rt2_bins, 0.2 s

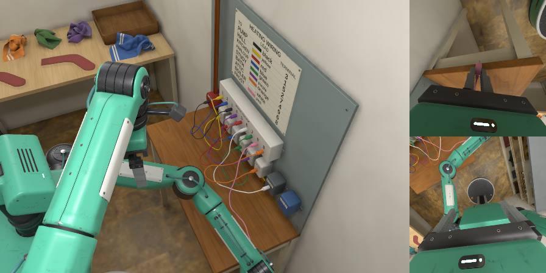R 348 2 1533, 0 0 -100, 0 -100 0, 110. L 669 0 832, 10 49 -87, -98 20 0, 14. Base. Camera 417 -467 2110, 10 66 -74, 99 -16 -1

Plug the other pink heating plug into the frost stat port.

0 128 128 128 128 128 128 0 126 132 140 114 131 151 254 128 128 128
